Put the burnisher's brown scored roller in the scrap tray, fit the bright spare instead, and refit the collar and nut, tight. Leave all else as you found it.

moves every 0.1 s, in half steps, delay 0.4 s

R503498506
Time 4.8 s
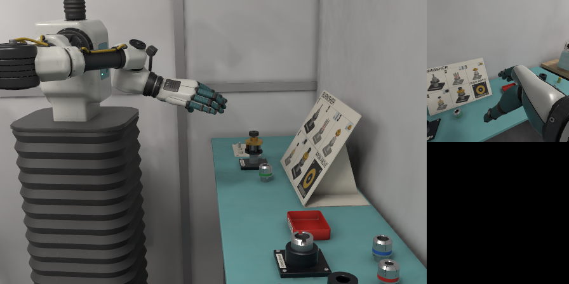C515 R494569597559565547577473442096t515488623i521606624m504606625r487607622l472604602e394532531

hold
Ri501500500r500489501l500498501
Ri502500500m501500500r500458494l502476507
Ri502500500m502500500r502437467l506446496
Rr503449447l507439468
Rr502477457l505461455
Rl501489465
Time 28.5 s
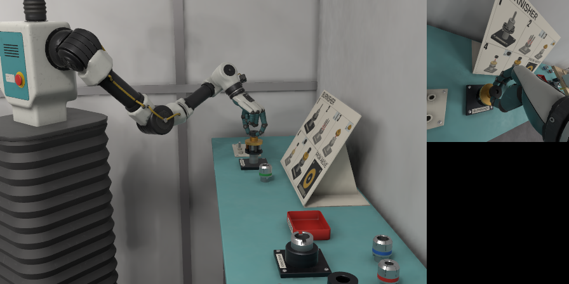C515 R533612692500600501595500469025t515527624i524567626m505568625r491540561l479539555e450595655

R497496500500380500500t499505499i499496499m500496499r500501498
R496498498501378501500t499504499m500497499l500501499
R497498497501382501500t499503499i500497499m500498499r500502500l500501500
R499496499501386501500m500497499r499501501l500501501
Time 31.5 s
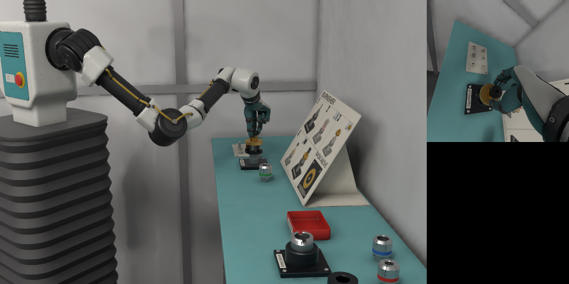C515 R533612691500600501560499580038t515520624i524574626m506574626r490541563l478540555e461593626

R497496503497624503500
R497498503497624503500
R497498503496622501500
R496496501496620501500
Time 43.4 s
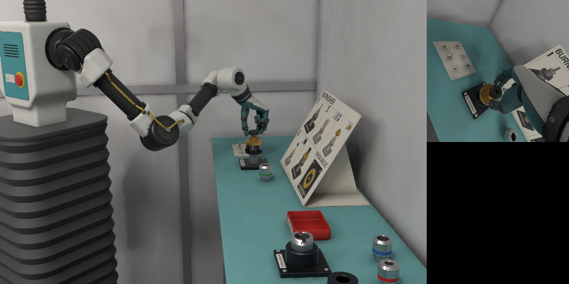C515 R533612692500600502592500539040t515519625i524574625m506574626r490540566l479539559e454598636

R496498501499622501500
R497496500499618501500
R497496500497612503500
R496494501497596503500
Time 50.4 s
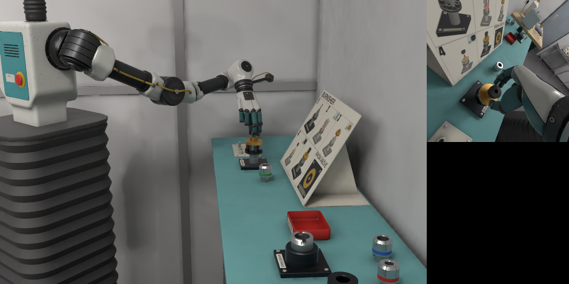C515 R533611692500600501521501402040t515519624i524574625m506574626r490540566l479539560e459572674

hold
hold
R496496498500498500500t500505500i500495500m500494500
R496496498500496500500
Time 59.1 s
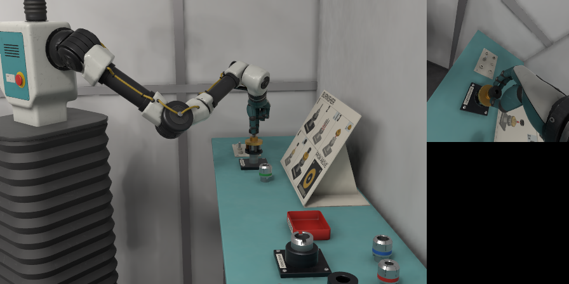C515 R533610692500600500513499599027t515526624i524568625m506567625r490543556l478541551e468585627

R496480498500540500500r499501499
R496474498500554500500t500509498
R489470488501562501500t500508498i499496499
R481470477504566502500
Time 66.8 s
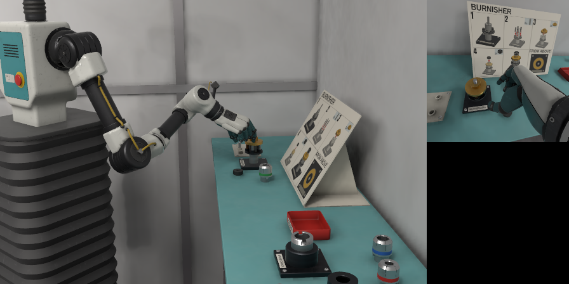C515 R524615678529584545590493457029t515516624i515576625m506544574r490540566l479539559e436609614

R502492514519514493500t500498500r500500499
R502492514517514495500r500499500
R502492514516514493500
R502492514517514492500
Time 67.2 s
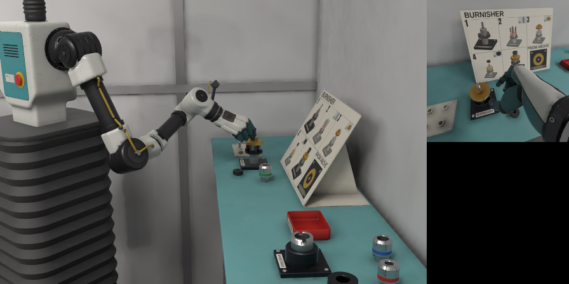C515 R526614681537577552585494448017t516524624i516568625m506543574r490541566l479539559e434610617

R504492513517512492500
R504492513516512493500
R502492511513510496500
hold
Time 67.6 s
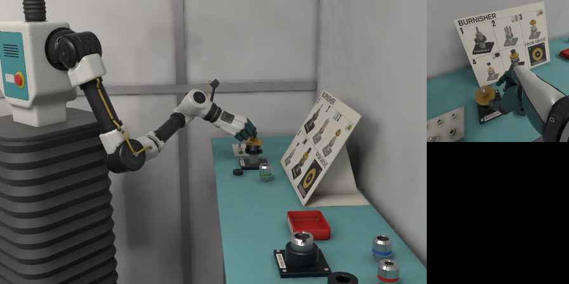C515 R527613683545569556580497440024t515519624i515574625m506544574r490540566l479539559e431611621

hold
hold
R504506507
R511514514
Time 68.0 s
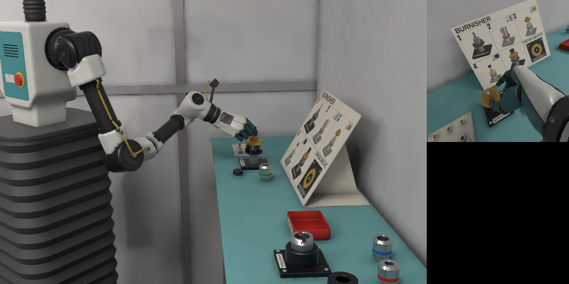C515 R528612686551563559576501435024t515519624i515574625m506544574r490540566l479539559e430612623

R515520522
R515518522
R512516519
R511512514
R505506509
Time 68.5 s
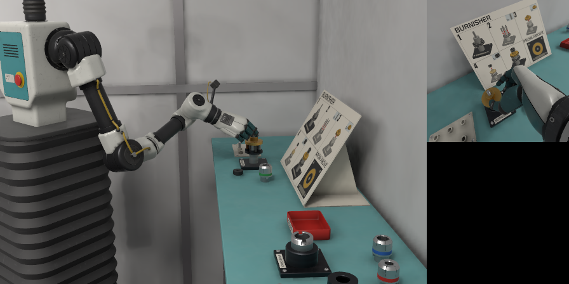C515 R530614687550563559576500435024t515519624i515574625m506544574r490540566l479539559e430612626

hold
hold
hold
hold
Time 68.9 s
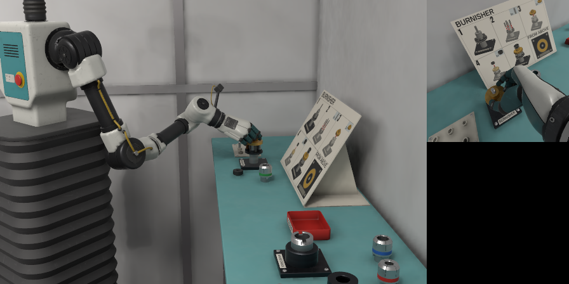C515 R532617691550563559576500435024t515519624i515574625m506544574r490540566l479539559e431611629

hold
R497496500
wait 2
Rt500512500i500489500
hold
Rt500511500i500489500
Rt500501499i500498499
Rt501509497i502491497m500500498r500501498l500501499
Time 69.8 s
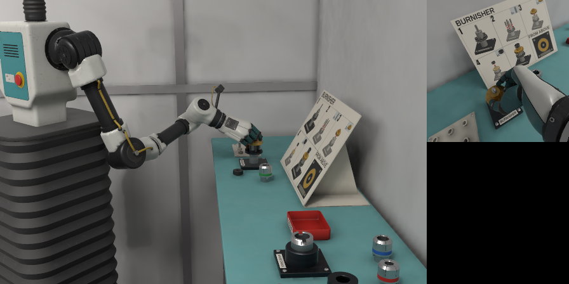C515 R532617691550563559576500435021t515521624i515572625m506543574r490540566l479539559e431612629

R499496501t502517495i503483494m500500497r500500497l500500497
Rt502520494i503481494m500500497r500500497
Rt502520494i503480494m500500497r500500497l501500497
Ri503480493m500500497r500500497
Rt502520494m500500497r500500497l501501498
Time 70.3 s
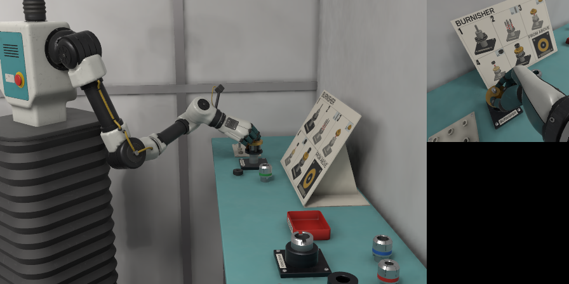C515 R532617691550563559576500435012t515527624i516565625m506544573r490540565l479539559e431612629

Rm500500497r500500497l500500498
R497494500
R497482500m500500497r500501497l500500498
R497466500
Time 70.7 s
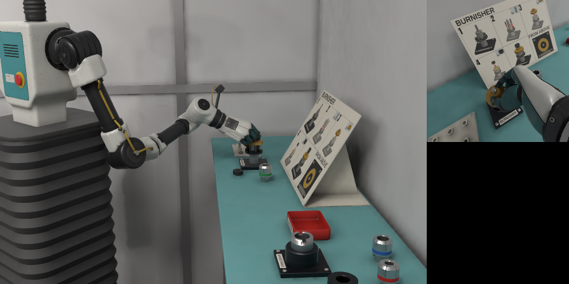C515 R533617691550563559576501435011t515528624i517564625m506544569r490540561l479539555e431612629

R497454500t504521493m500500497l500501499
R497450500
R497450500m500501498r499501499l500501499
R497456500
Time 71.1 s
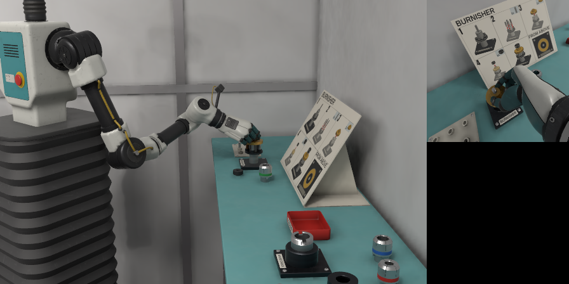C515 R533616691550563559576500435011t514528624i517564625m506544566r490540558l479540553e431611629

R497472500
Rt505520494r500502499l500501499
hold
hold
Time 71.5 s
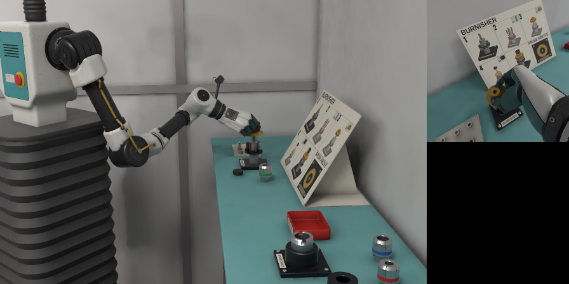C515 R532607691550563559576500435011t515528624i517564625m506544563r490541557l479541552e434610631

R491494484500502497500
R486494464
R478494433500504497500
R473494410500504497500
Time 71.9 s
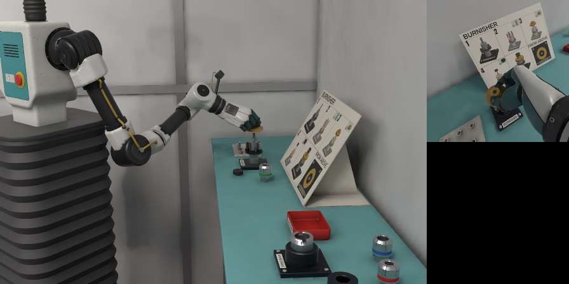C515 R533605691550563559576500435011t516528624i517564625m506545563r490543556l478542551e435610631

R468502393499508499500
R465514387499510499500
R469534392499514499500
R475552400499516499500
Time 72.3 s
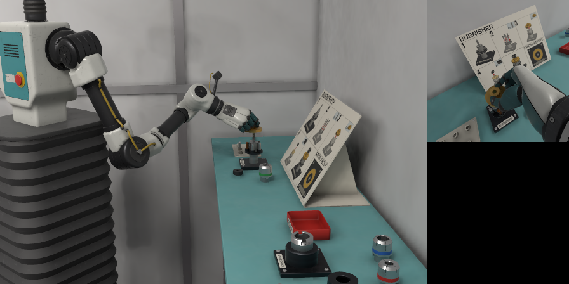C515 R530605682553562558574499433011t517528624i517564625m506545563r490543556l478542550e434610617

R481572413500520500500
R484586422501520501500
R488588432504518504500
R488584437506516503500
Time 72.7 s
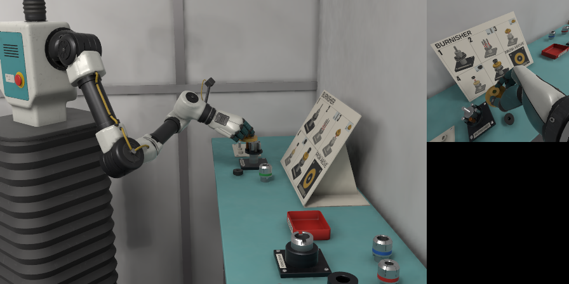C515 R525610660557562554569498428011t517528624i517564625m506545563r490543556l478542550e433601588

R493570460506510503500
R493560481
R497538500
R497524503
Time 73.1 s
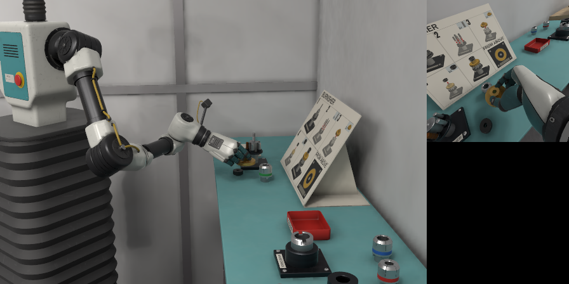C515 R522626644563562547560501420011t517528624i517564625m506545563r490543556l478542550e427598579

R500508503
hold
hold
hold
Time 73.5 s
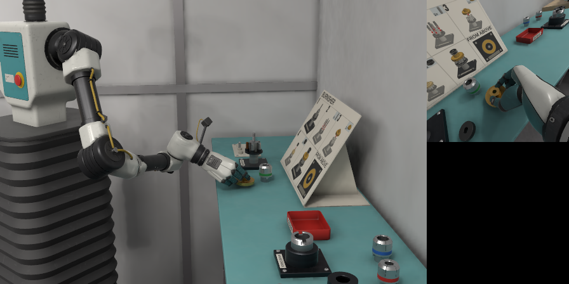C515 R521637640564562546557503418011t517528624i517564625m506545563r490543556l478542550e423600581

hold
hold
R501498504
hold
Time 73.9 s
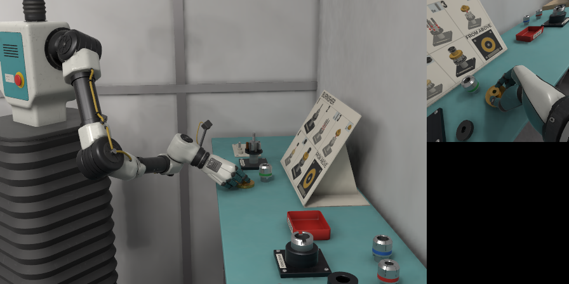C515 R521638640564562546557503418011t517528624i517564625m506545563r490543556l478542550e423600581

hold
hold
Rt501516495i501486495
Rt500505499i500495499
Rt500499500i500501500
